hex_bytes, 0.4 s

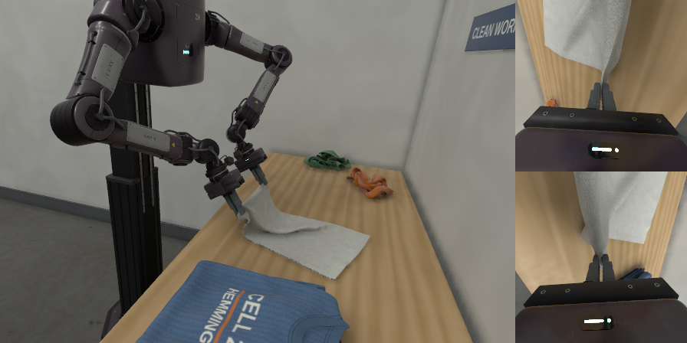R -25 458 849, 53 83 -16, 80 -55 -25, 5. L 51 457 1085, 54 83 -16, -79 57 24, 4. Base. Camera 1372, 2 36 93, 100 -7 0

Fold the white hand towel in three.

7FE52285D8718017FFF86802AE48547867FB800FFF800800800
